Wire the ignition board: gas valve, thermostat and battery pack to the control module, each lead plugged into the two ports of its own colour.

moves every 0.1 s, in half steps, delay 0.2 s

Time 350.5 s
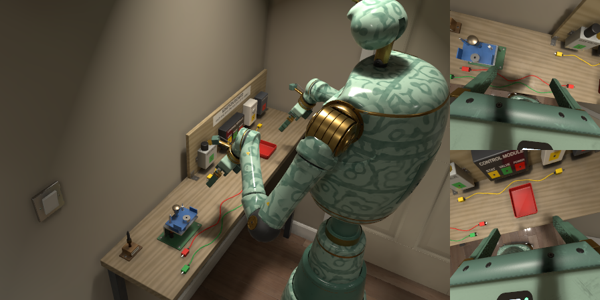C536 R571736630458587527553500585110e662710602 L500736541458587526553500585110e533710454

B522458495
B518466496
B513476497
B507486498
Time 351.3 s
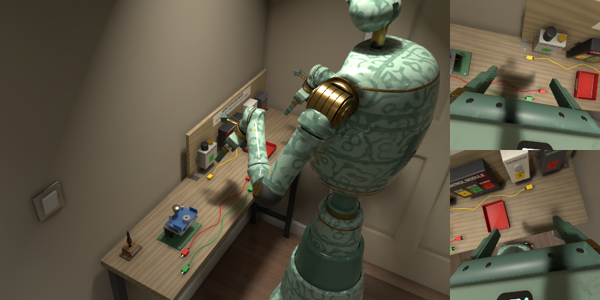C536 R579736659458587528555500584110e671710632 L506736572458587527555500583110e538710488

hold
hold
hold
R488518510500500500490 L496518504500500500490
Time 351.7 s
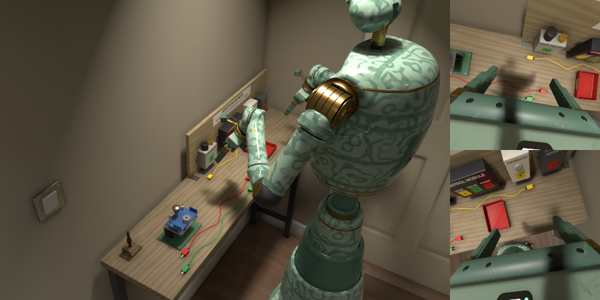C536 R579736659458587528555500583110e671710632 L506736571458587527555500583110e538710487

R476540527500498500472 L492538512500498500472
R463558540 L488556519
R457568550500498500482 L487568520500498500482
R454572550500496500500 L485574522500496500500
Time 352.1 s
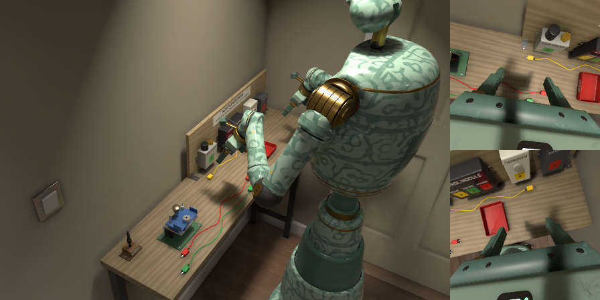C536 R576741662458587527554500584082e669710632 L505741573458587527554500584082e538711488

R454574550500496500483 L485574522503496500483
R454574553 L485574522
R454570550501498501492 L485570522500498500492e497502524
R459556541 L485556519500498500500
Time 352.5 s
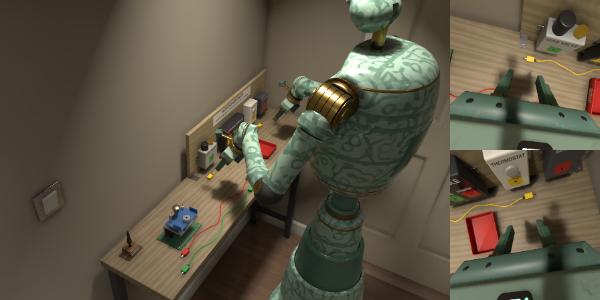C536 R565758674458587526553500585047e659711635 L501758578457587526552500585047e539712492

R470536532501498501500 L486538515
R484516518 L493518507
R496504504 L500504503
hold
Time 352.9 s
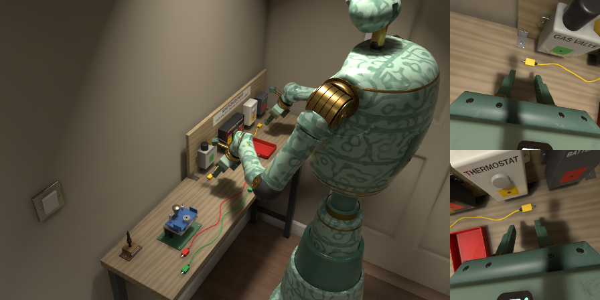C536 R557768682457587526551500586039e647710637 L498769582457587526551500586039e538712497

hold
hold
R491508513 L493508510
R481518523 L488518522500498500500
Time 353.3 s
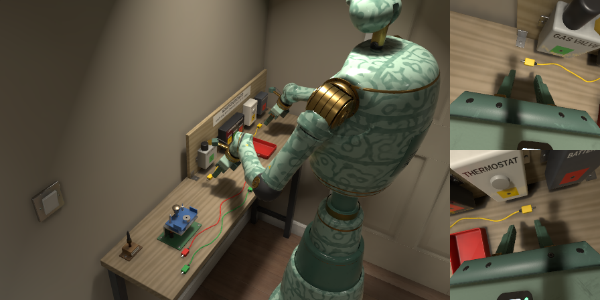C536 R557768682457586526551500586039e646709637 L498769582457587526552500586039e538712497

R477524525 L484526526
R478528521499500499500 L484532523
R482530513 L485530516
R486528509 L486528509
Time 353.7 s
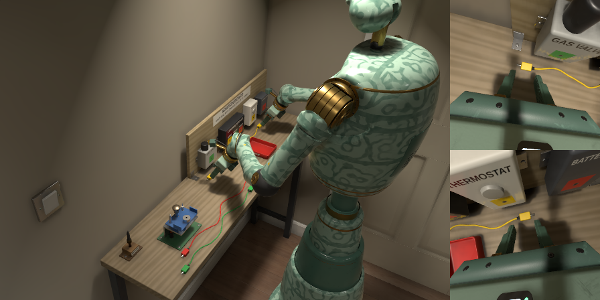C536 R553773686457587526551500586039e640708638 L495773586457587525551500586039e538712502

R492518506 L490518505
R496508504 L496510502
R499504501 L499504501
hold
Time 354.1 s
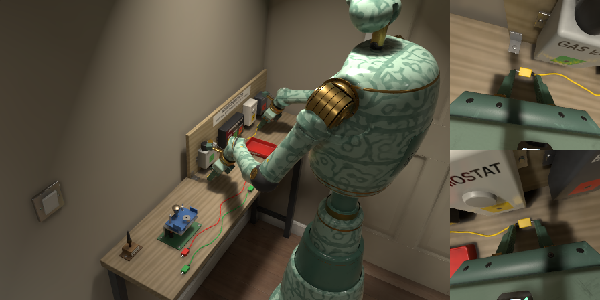C536 R550778688458587525551500586039e632706638 L492779588457587525551500586039e537712507

hold
R500498500500500500461 L500498497500500500461
hold
hold
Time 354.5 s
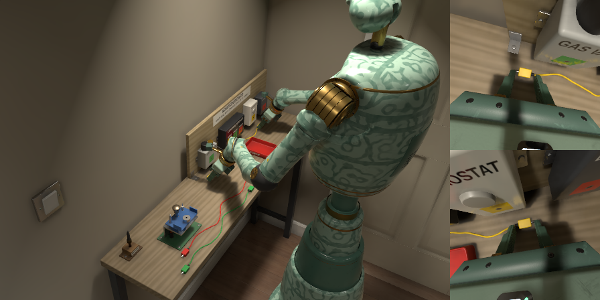C536 R550779688458587525551500586038e631705638 L492779588457587525551500586036e537712508

hold
R501498499
R505496494 L506496497
R512494487 L515494492
R520494478 L525494485
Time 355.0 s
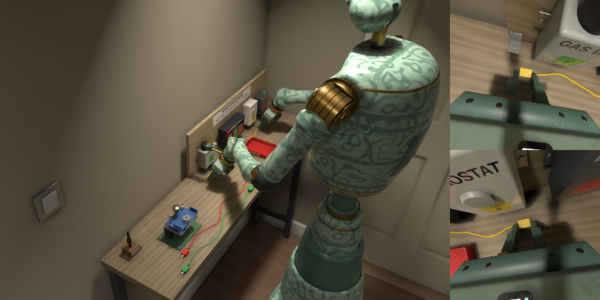C536 R550778688458587525551500586025e632705638 L492779588457587525551500586025e537712507

R526496469 L532496480
R528500466 L535498480
R527502471 L535500480e510504474
R520504478 L526504483
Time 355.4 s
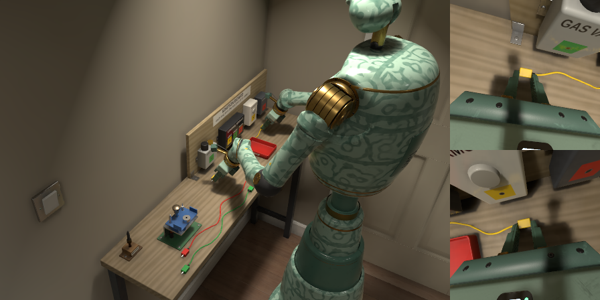C536 R555777683458587526551500586025e639708637 L498778585457587526551500586025e540713503

R515506484 L518506489
hold
hold
L500500500
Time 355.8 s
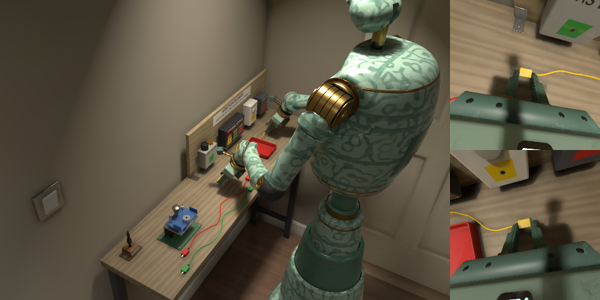C536 R559778679458587525551500586025e645711634 L503779582457587525551500586025e542714499

hold
R501498499501500501514 L500500500500500500514
hold
R501500499
hold
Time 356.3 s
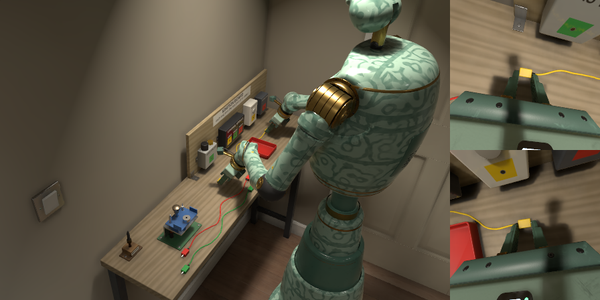C536 R559778679457587526551500586039e646711634 L503779582457587525551500586038e542714499

R500496500 L501496499
R500476500500504500500 L500478497500496500500
R500456500500510500500 L499460499500488500500
R500452500500522500500 L500454500500478500500
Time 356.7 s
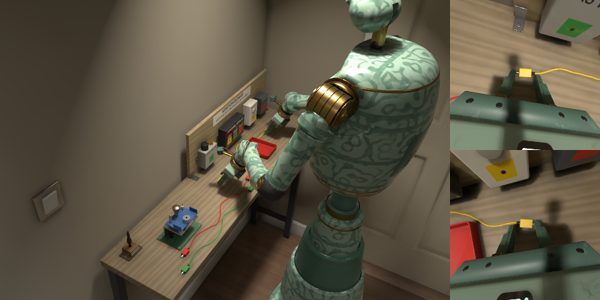C536 R559778679457587526552500586039e646711634 L503778582457587525550500586039e542714499

R497456500500532500500 L500460500500470500500
R496470499500536500500 L499474501499464501500
R496486499500538500500 L499488504499462501500
R496496499501538499500 L500496506500462500500
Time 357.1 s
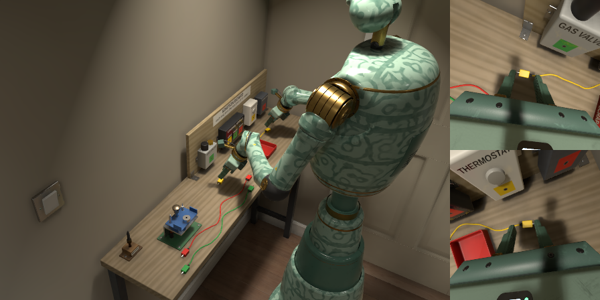C536 R559768679463587533566500575039e646712632 L503769582453587517534500594039e546716501

R497498497503538500500 L502498504500462500500e525504547
R497498497501538501500 L502500504499462501500
R496500496500538500500 L502500504499462501500
R497500497501538499500 L502500504500462500500
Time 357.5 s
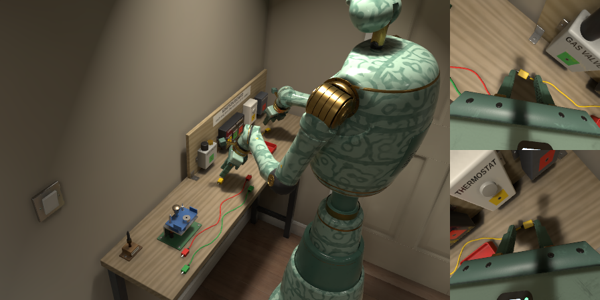C536 R558767678474587542585500553039e639715625 L503768583450587503506500600039e552718511

R498498496501538499500 L502498504500462500500
R497498494501538501500 L504498504500462500500
R497498494501538501500 L504498504500462500500
R497498494501538499500e458488489 L504500504500462500500e506486546
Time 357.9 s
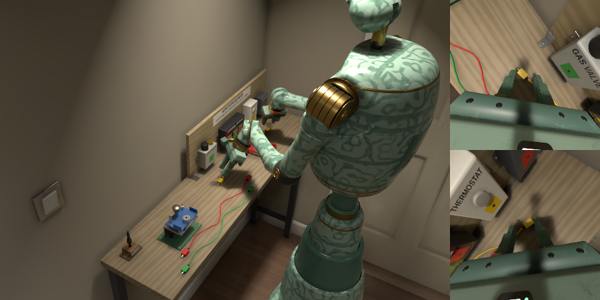C536 R557767677487587548597500526039e631715619 L503768584451587488477500597039e558717522

R497498494501538499500 L503500506500462500500
R497498494500538500500 L503500506500464500500e493480543
R498498493500536500500 L506498505500464500500e482478538
R500498494500536500500 L504498504500462500500e480478536
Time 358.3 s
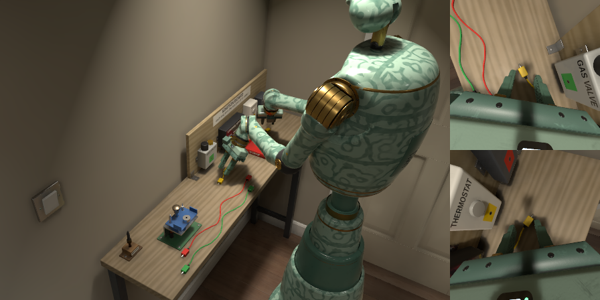C536 R557767676502587550600500497039e621712616 L504769585457587475450500586039e560714532

R498498496501536501500 L504498504500462500500
R500498500501532499500 L503500500500468500500e487480529
R503500503501524499500 L500500497500478500500
R504498501500514500500 L497500494500488500500
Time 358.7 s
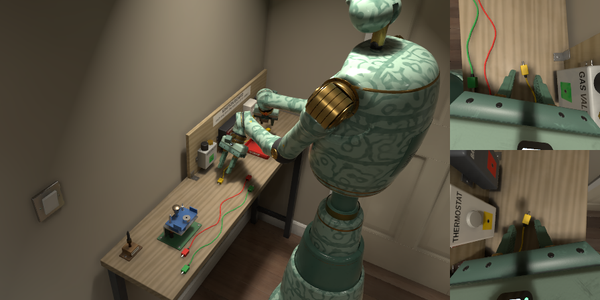C536 R556767675515587548596500471039e612708615 L505768586465587464428500569039e557709541

L500498497
R500498500
hold
hold
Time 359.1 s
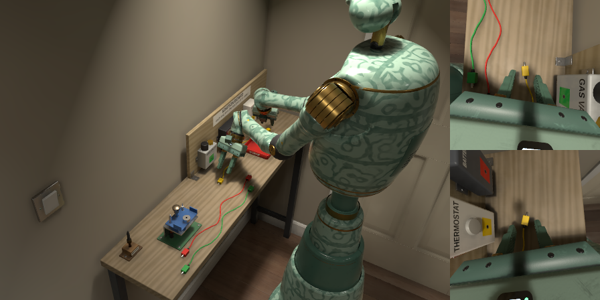C536 R557767675519587546592499462039e608705616 L505768585468587461423500563039e555707543

R502512504501504501500 L497510497
R503526511501508501500 L491520495500500500497
R505536515500508500500 L490526493
R505540515500508500500 L491530495500500500500
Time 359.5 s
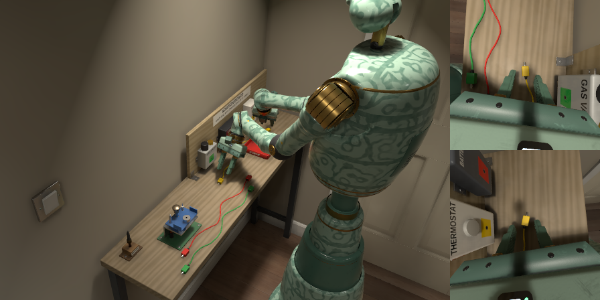C536 R557769676520587546592500460039e608704616 L504770585468587461423500563039e555707543

R503536508 L494530497
R500528503 L499526499
R500518500 L500518500
R501510499e468454517 L500512500
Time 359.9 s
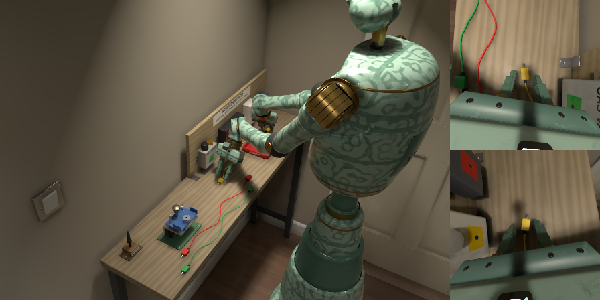C536 R557777679522586545590500456039e603697623 L503777584468586461423500563036e552705544

R501504499500500500500e475464512
Re490486505
hold
R501498501
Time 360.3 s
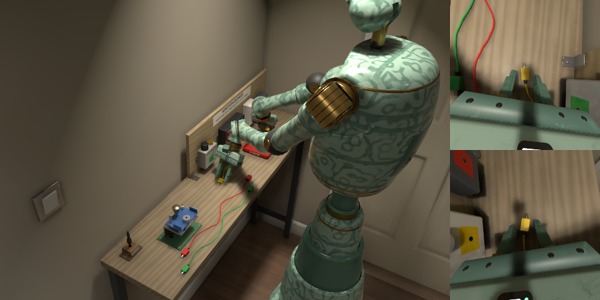C536 R557779678522586545590500456039e597689626 L503779584468586461423500563036e550704545

R501500501500500500461 L501500499500500500464
hold
hold
hold
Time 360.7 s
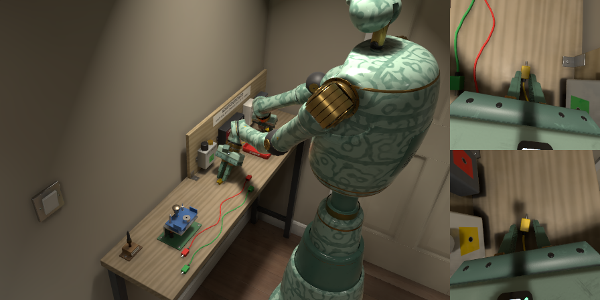C536 R557779679522586545590500456019e597689626 L503779584468586461423500563017e551704545

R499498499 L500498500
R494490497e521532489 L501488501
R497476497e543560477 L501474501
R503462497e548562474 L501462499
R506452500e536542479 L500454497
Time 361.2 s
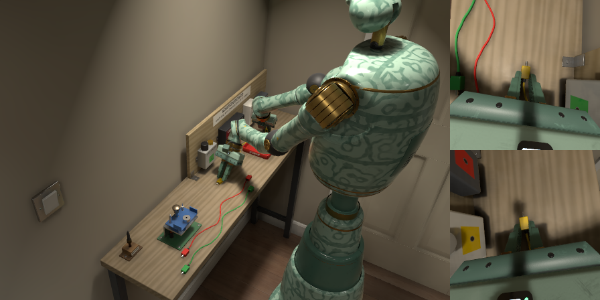C536 R557778679522586545590500456017e599692625 L503778584468587461423500563017e551705545

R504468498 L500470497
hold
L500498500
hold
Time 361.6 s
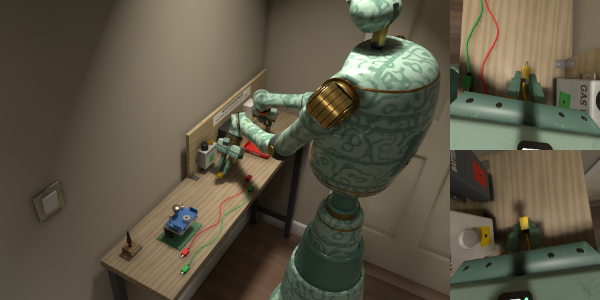C536 R557770679522587545590500456018e606701621 L503770584468587462423500563018e553707542

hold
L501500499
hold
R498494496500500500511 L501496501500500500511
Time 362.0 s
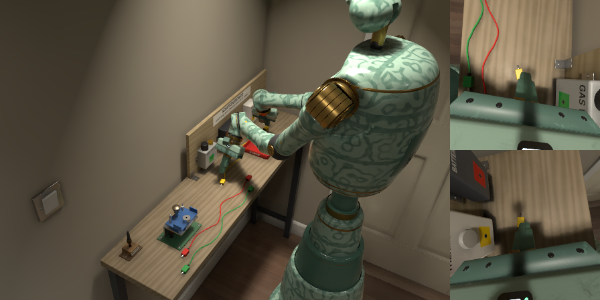C536 R557771679522586545590500456000e606701621 L503770584468586461423500563000e554707543

R497484492 L506488505
R495482487500500500533 L510486509500500500536
R492490485 L512492511
R494498486500502500500 L509498511
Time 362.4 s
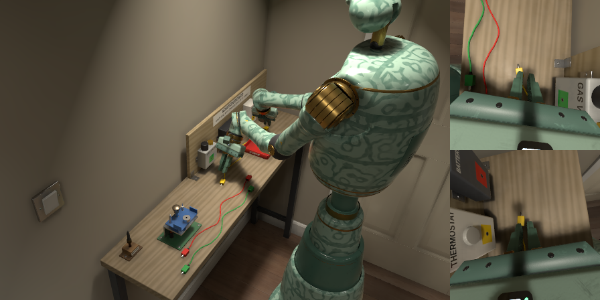C536 R557769678522586545590500456026e607702620 L503769585468587461423500563026e554707543

hold
hold
hold
hold
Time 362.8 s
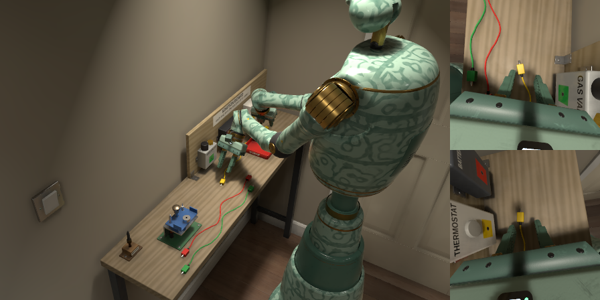C536 R556768675522587545589500455039e606702618 L505768587468586461423500563039e555706545

hold
R500506511500490500500 L501508493
R501514525500482500500 L502520486500498500500
R503526532499480499500 L502530483500496500500
R500534530499480499500 L501534484500496500500
R499538518500488500500 L500530492
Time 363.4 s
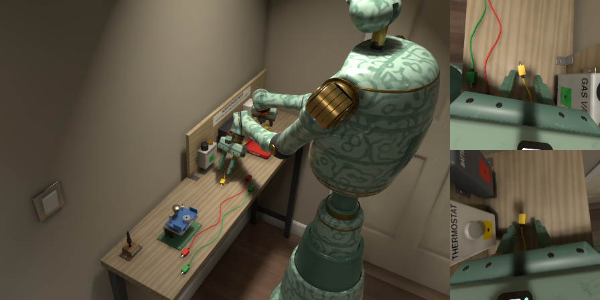C536 R556770678519586546592500461039e607702620 L505770585469587461422500563039e555707544

R500536506 L500524497
R501524501 L501516499
R500512500 L501510499
R501504499
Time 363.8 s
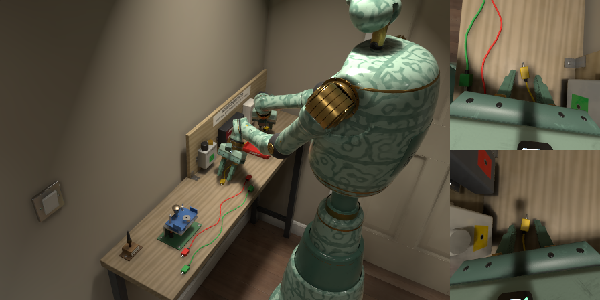C536 R556778682516586548595499470039e604697625 L505777583469586460421500561039e553706544

hold
R501500499
hold
R500498500500500500461 L500500500500500500461
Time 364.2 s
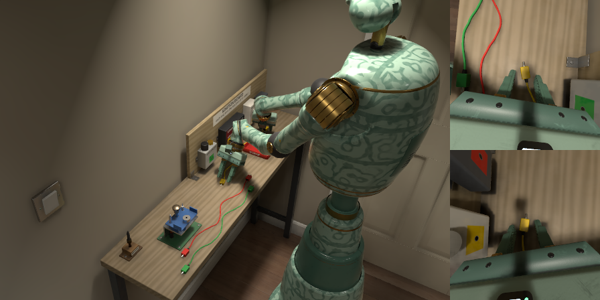C536 R556779682516587548595500470039e603695626 L505778583469586460421500561039e553706544

hold
hold
hold
R499494499 L501492499
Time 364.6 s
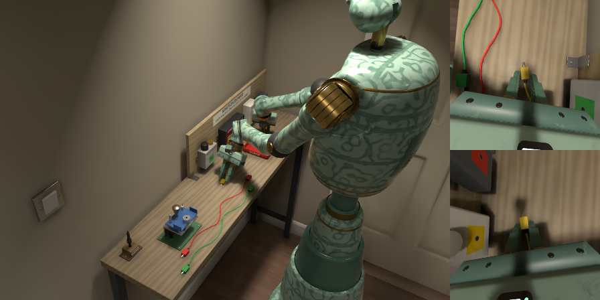C536 R556779682515587548595500470016e602695626 L505778583469586460421500561016e553706544

R499484499 L501482499
R499468499 L501468499
R501456499 L500456500
R503460500 L499460499
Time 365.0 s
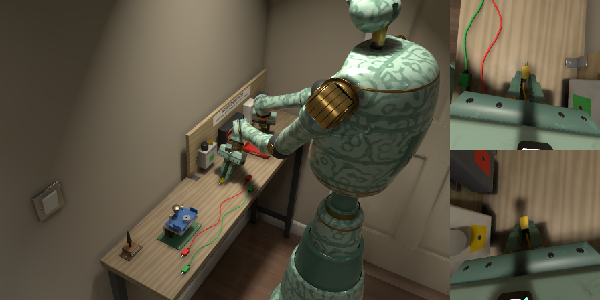C536 R556778682515587548595500470017e604697625 L505777583469587461421500562017e554707543

R503480500500500500500 L500480497
hold
L500500500
R500498500
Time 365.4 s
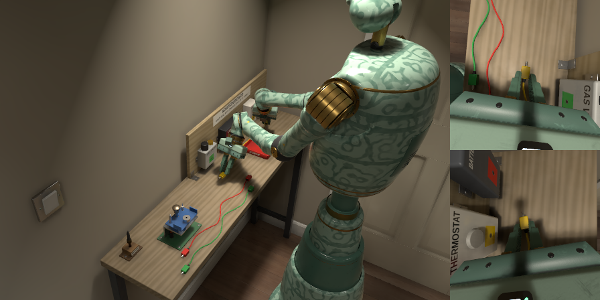C536 R556771682515587547595500470017e609702622 L505769583469587461421500562017e556708542

R500484497500498500500 L501484501500502500500e495504490
R500460494500494500500 L503460503500506500500e501508484
R502434489500488500500 L504436501500512500500e505512483
R504410484501480501500 L507414507500520500500e509510484
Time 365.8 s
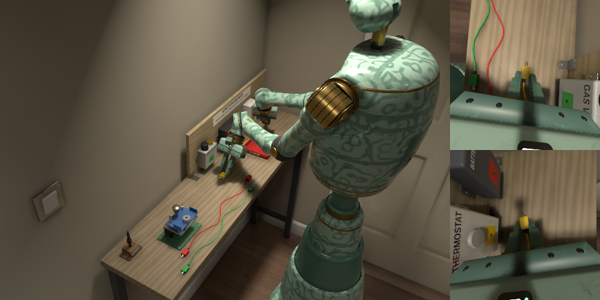C536 R556769682515587548596500471017e609703622 L505768584469587461422500562017e556708542

R505408480500476500500e530526473 L510410512500528500500e508508488
R506422479501472499500 L513422518500532500500e504504493
R502446483500468497500 L514444526499534501500
R500466489500466497500 L517466535499536501500
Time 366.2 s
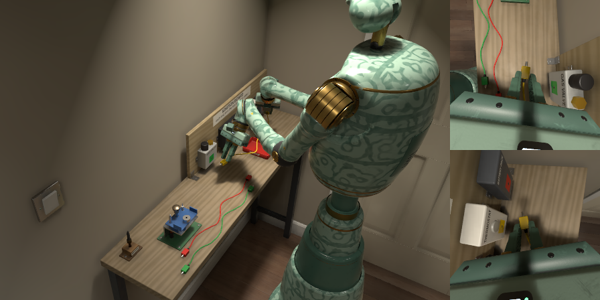C536 R556752679507587549599501484017e616709616 L507752585463587467432499573017e558711538

R498482493500466500500 L520482543500536500500
R498492496500466500500 L523492549500536500500
R499498499500468500500 L526496551500536500500
R497500500500468500500 L528498553501536499500
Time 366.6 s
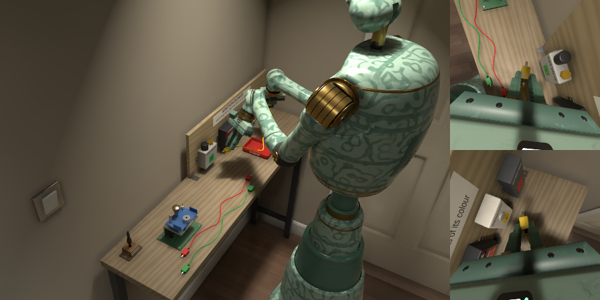C536 R557744677495586550600500509017e622713614 L510743593455586477454500589017e558711538

R497500497499466499500 L526500551501536499500
R497502497499466499500 L526500551500536500500
R497500497499468501500 L526500551500536500500
R499500499499468501500e535500527 L528500553501536499500
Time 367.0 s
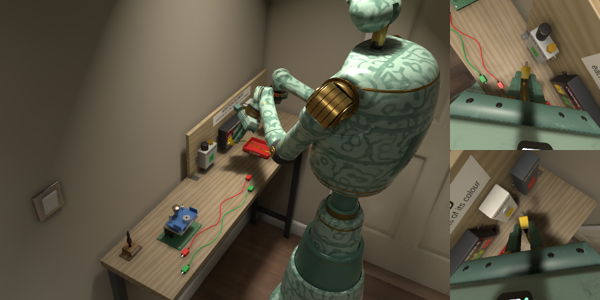C536 R556744676484586548594499534017e628714618 L516743604451586490479500598017e555709539

R499500499500468500500 L528500553501536499500
R499502499500468500500 L528500553501536499500e475484512
R499506499499466499500 L526504551501538499500e475482512
R499512499499466499500 L525512550501538499500e479482514
